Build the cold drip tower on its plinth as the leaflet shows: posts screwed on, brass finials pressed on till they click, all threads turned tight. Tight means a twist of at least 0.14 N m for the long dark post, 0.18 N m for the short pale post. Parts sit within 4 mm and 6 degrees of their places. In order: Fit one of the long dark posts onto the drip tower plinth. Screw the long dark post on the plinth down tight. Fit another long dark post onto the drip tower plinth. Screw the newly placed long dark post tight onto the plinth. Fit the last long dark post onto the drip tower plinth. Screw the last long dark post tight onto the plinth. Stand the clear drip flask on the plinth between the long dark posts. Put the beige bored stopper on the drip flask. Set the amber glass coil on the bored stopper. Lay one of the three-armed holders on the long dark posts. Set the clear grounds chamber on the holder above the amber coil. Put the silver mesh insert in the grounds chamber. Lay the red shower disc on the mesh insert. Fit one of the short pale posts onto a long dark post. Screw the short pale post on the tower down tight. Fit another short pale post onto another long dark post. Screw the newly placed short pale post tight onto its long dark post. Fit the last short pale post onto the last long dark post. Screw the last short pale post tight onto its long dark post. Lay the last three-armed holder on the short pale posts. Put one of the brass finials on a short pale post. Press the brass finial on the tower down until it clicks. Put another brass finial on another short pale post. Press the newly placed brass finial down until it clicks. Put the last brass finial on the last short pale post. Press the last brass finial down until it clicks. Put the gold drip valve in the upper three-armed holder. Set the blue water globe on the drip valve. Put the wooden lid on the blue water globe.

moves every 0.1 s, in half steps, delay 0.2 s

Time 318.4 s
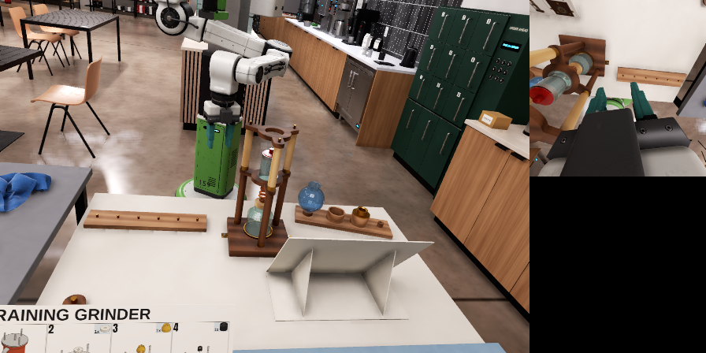C528 R480611495500600500409500459046e516552569

hold
R500500500
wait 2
B504500504
B511501510
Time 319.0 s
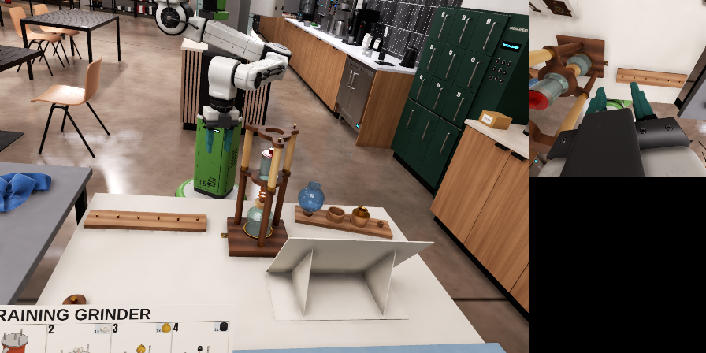C528 R479614495500600500409500459046e516554569

R500500498 B517502516
B524503522
B529503527
B533504531
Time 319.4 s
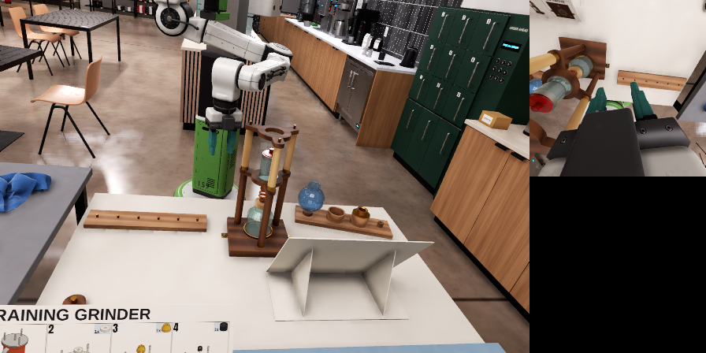C528 R483614491500600500410500456046e517554566

B537505534
B538505535
B538505535
B536504533
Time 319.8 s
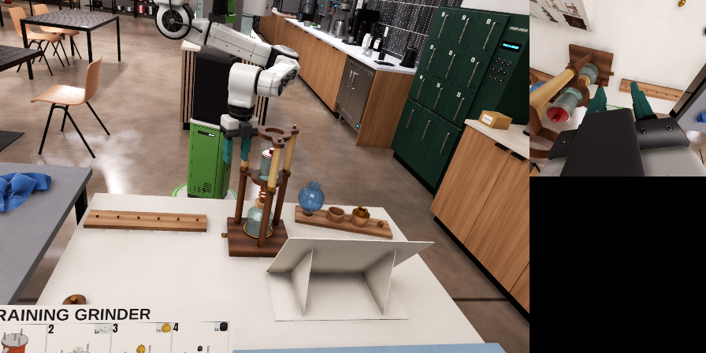C528 R495614480500600500415500448046e522554558

B533504530
B528503526
B522502521
B516502514
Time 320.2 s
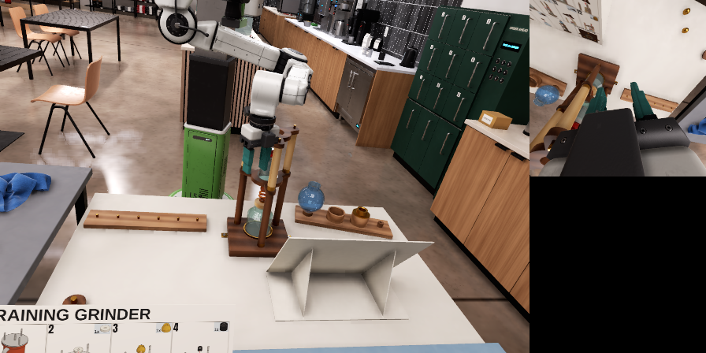C528 R510614469500600500420500440046e529554550

B508501507
hold
hold
hold
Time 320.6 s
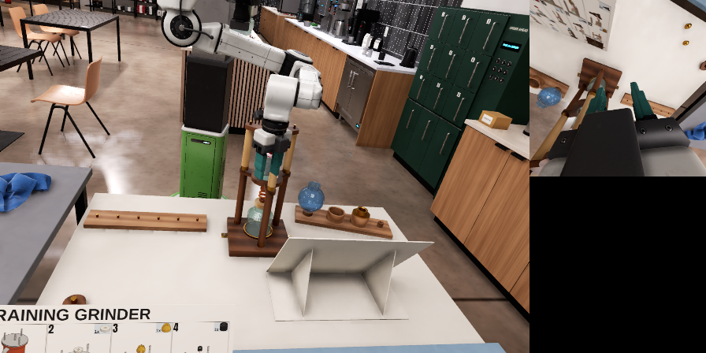C528 R516614465500600500423500436046e532554546

hold
hold
R499484496
R494470485500502500500
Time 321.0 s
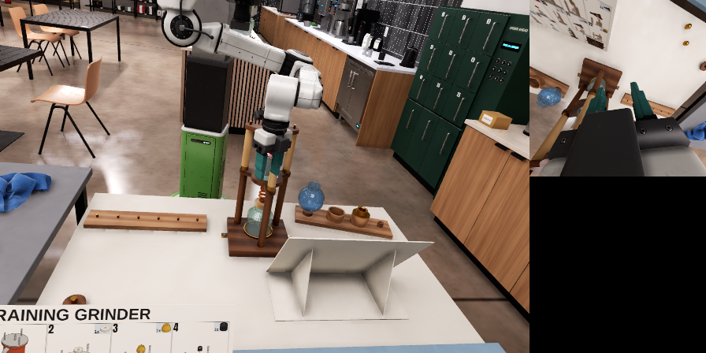C528 R517614465500600500423500436046e532554546

R484466459500508500500
R473472431500512500500
R459492412500514500500e502492403
R452512407500516500500e494500398
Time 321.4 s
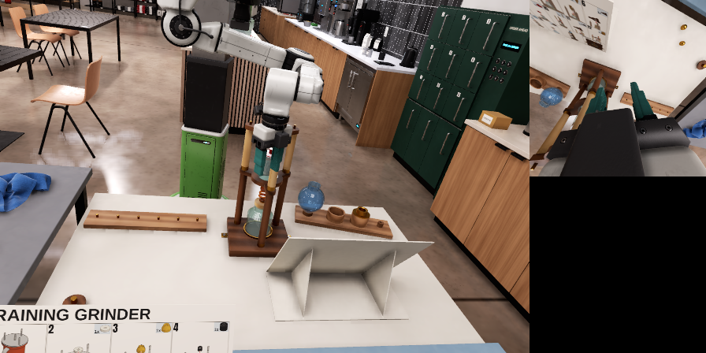C528 R515609461500600500421500438046e532552542

R449526415500516500500e487510405
R447532425498514500500
R446540433498514500500
R442546436500516500500
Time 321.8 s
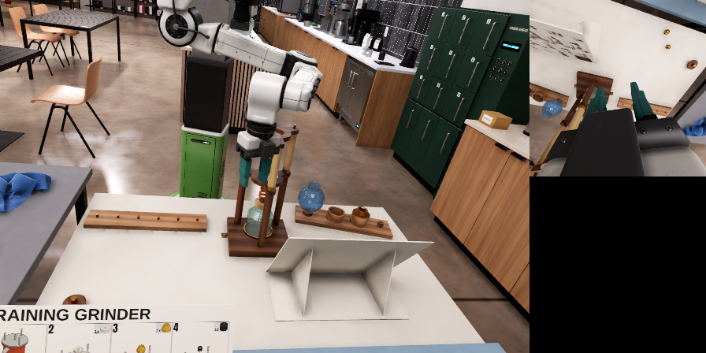C528 R505610442500600501415500447046e531552520

R435554439500516500500
R430558444498516500500e465528429
R427564452498514500500e464530437
R426568458498514500500e459534441
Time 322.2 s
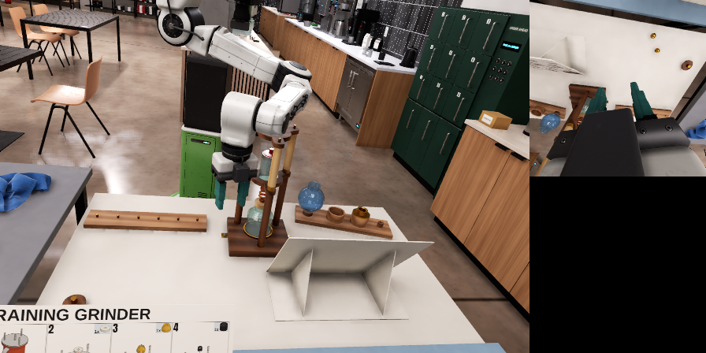C528 R493620428500600501410500457046e525558504

R425572462498514500500e456538446
R426576468500514500500e453540450
R427580476500512500500e450542456
R428582480498512500500e450542461
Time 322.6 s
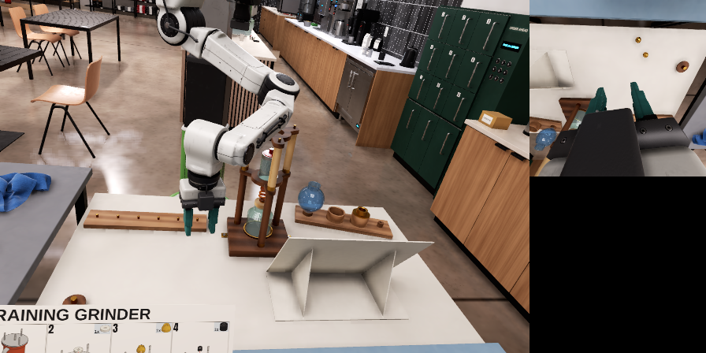C528 R477635419500600500405500467046e516565490

R432584485498512500500e449544467
R437588488498510500500e448546471
R443592491500508500500e445546475
R448596494500508502500e443546479
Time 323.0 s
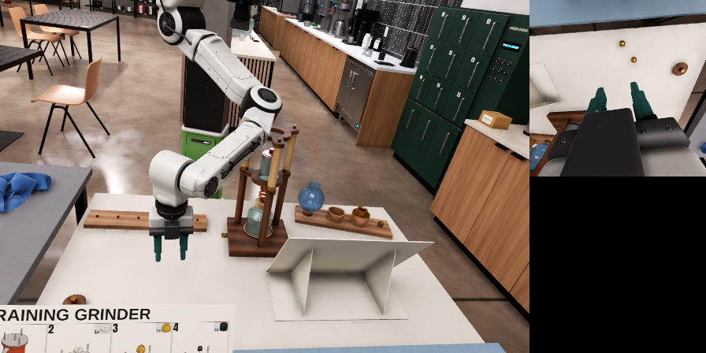C528 R461653414500600500403500476046e505574481

R458600495498506500500
R468600497498504500500
R480590499
R490574500498502500500
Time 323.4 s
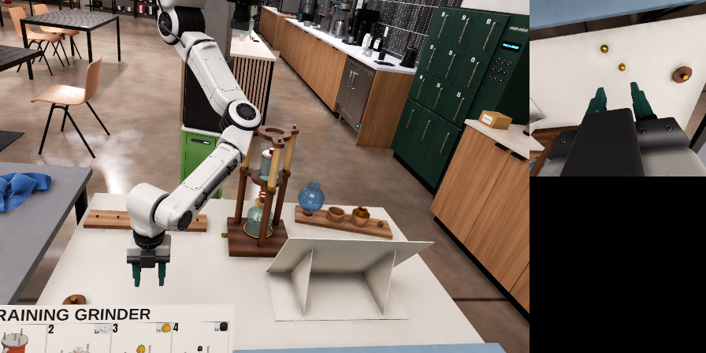C528 R450674413500600500402500482046e492584477

R496550499
R498530502
R502512500
R500504500
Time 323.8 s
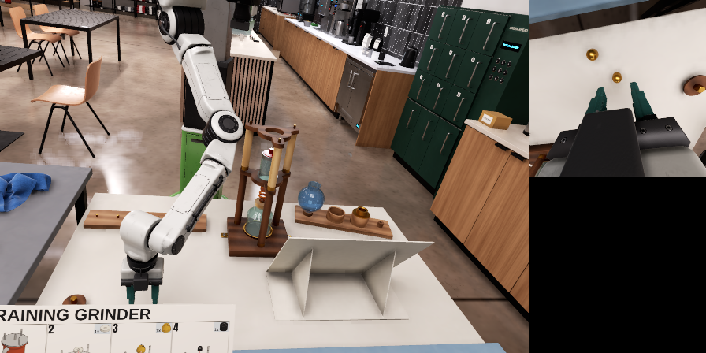C528 R447690413500600500401500483046e482592476

hold
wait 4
R502498498
hold
hold
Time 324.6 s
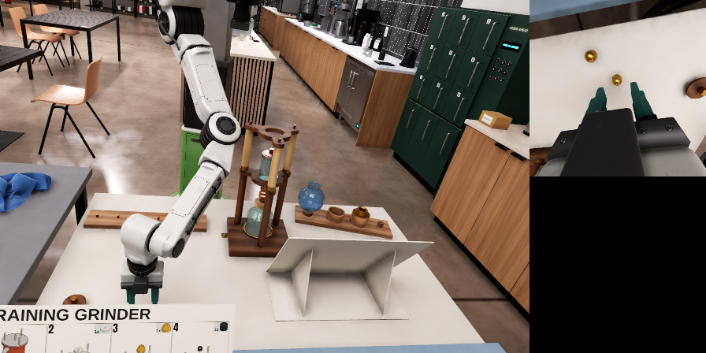C528 R447692413500600500401500483046e482592476

hold
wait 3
R500514500
R500532500502500500500
R500546502
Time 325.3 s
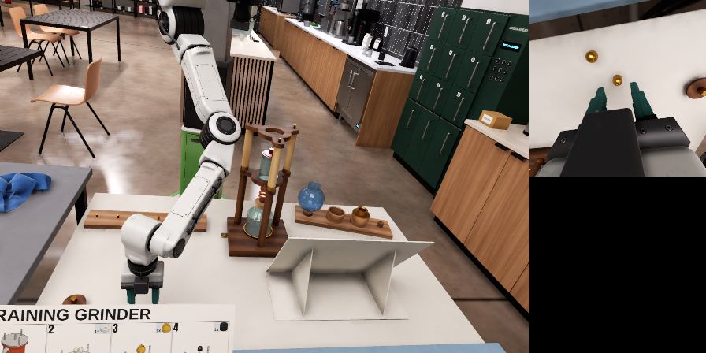C528 R448692412500600499401500483046e482592476

R500552502
R500544500500500502500
R500528500
R502512500
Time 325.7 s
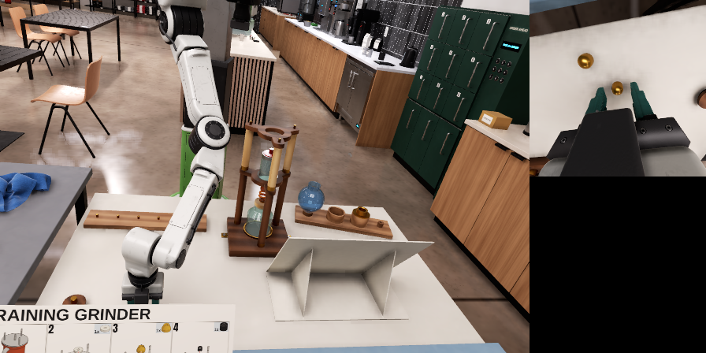C528 R447702412500600501401500483046e474596475

hold
hold
R500500500500500500460
R500500500500500500460
R498498500500500500460
